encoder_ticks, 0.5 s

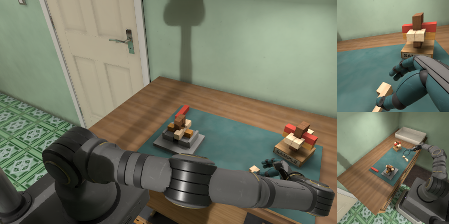R joints 83 81 44 51 14 68 -39, 426 -352 878, 15 79 -59, 96 -25 -9, 46, tips 13 10 105, 18 69 105, 4 69 105. Torso joints 573. Base. Camera -135 -377 1462, 68 44 -58, 52 -85 -4
2995,2969,2544,2630,2210,2827,1602,46,13,10,105,18,69,105,4,69,105,573,0,0,2048

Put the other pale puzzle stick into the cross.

3001,2979,2542,2660,2212,2796,1585,47,13,10,105,18,68,105,4,68,105,573,0,0,2048
